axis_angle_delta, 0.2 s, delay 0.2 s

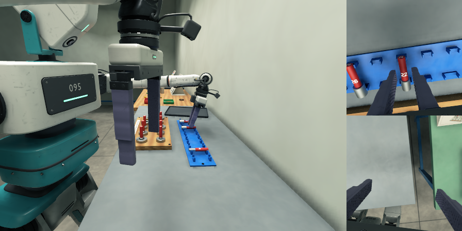R 420 -160 225, 0 0 -100, 0 -100 0, 128. L 461 463 45, -26 -7 -96, 26 -97 0, 31. Base. Camera 534 -454 367, -18 94 -29, 98 19 2

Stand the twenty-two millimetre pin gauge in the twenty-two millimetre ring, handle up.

right position: 0.0 0.0 0.0
left position: 0.0 0.0 -2.0; rotation: -0.36 -0.87 -0.34 0.1
base: 0.0 0.0 0.0
